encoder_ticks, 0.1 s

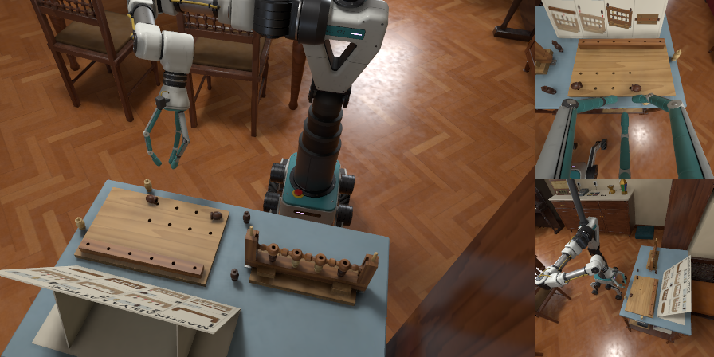R joints 112 103 -97 130 -104 70 -29, 462 -407 917, 54 -2 -84, -45 -85 -28, 32, tips 0 -22 199, 19 11 200, -20 11 200. Torso joints 260. Base. Camera 1142 -53 1758, -63 -8 -77, -18 98 5
3324,3223,947,3526,864,2843,1719,32,0,-22,199,19,11,200,-20,11,200,260,0,0,2048

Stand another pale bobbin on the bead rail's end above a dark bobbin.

3288,3334,901,3506,837,2706,1609,32,0,-22,199,20,11,199,-19,11,199,260,0,0,2048
